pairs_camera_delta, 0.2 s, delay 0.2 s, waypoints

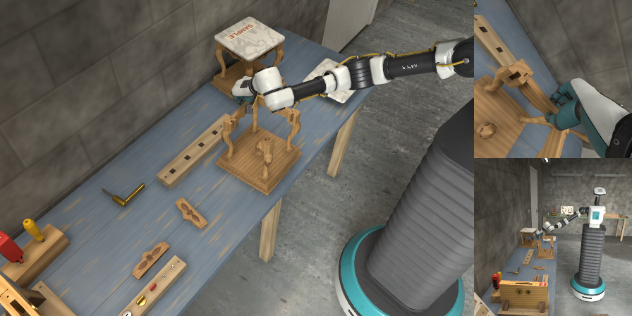R 33 -191 1468, 18 37 91, -87 -38 32, 12, tips 15 31 124, 21 60 125, 4 56 125, -12 53 122, -28 56 110. Base. Camera 1268, 0 -62 -79

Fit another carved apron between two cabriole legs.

position x=+0 y=+0 z=+0 grip=+18 thumb thumb_x=+0 thumb_y=-10 thumb_z=-1 index index_x=+0 index_y=+12 index_z=+0 middle middle_x=+0 middle_y=+13 middle_z=-1 ring ring_x=+0 ring_y=+15 ring_z=+0 little little_x=+0 little_y=+16 little_z=+0 | base forward=+0 left=+0 turn_left=+0.0
